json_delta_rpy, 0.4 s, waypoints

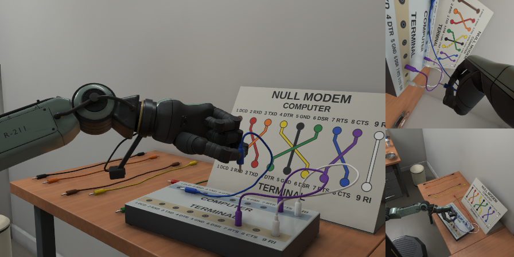R 137 -592 177, -61 -75 -27, 77 -64 4, 0, tips 23 44 128, 25 67 131, 8 54 76, -13 51 67. Base. Camera -465 -399 326, 97 -17 -17, -17 -99 0

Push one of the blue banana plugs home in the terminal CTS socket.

{"arm": {"position": {"x": -19.5, "y": -22.6, "z": -81.3}, "rotation": {"roll": 0.1, "pitch": 0.1, "yaw": 0.2}, "thumb": {"thumb_x": 2.1, "thumb_y": 15.5, "thumb_z": -8.7}, "index": {"index_x": 3.0, "index_y": -16.8, "index_z": -10.4}, "middle": {"middle_x": 0.0, "middle_y": -0.5, "middle_z": 0.6}, "ring": {"ring_x": 0.0, "ring_y": 0.0, "ring_z": -0.1}}}
